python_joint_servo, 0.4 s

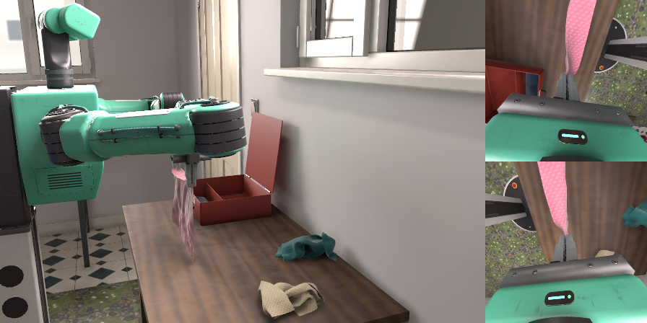R joints 99 46 -93 136 96 -80 -1, 387 -128 267, 0 14 -99, 100 0 0, 3. L joints 83 42 -76 134 92 -92 2, 389 111 271, -1 -15 -99, -100 -1 1, 3. Torso joints 685. Base. Camera 130 -1332 618, 32 92 -23, 94 -33 -2
right.servo_j([1.719, 0.810, -1.628, 2.370, 1.679, -1.396, -0.018])
right.gripper.move(0.003)
left.servo_j([1.441, 0.739, -1.321, 2.347, 1.613, -1.608, 0.036])
left.gripper.move(0.003)
torso.move(0.685)
base.move(0.000, 0.000, 0.000)

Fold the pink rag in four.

right.servo_j([1.720, 0.810, -1.628, 2.370, 1.679, -1.396, -0.017])
left.servo_j([1.441, 0.739, -1.321, 2.347, 1.613, -1.608, 0.037])
